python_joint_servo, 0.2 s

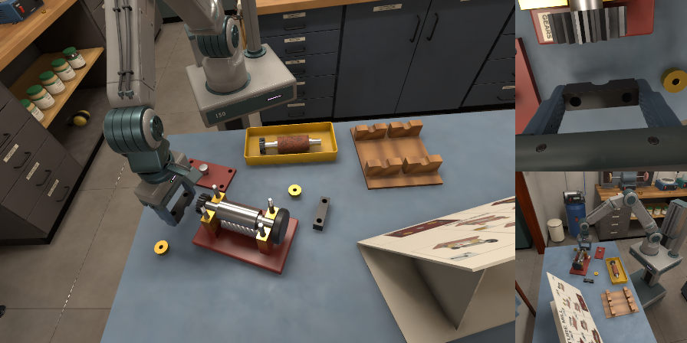R joints 31 35 9 91 -7 55 -69, 564 -233 49, 1 -1 -100, 76 -65 1, 71. Torso joints 459. Camera 947 -119 548, -62 11 -77, 32 94 -12
arm.servo_j([0.545, 0.604, 0.164, 1.584, -0.121, 0.954, -1.199])
arm.gripper.move(0.071)
torso.move(0.459)

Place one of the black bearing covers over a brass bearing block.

arm.servo_j([0.528, 0.558, 0.171, 1.526, -0.114, 1.056, -1.187])
arm.gripper.move(0.062)
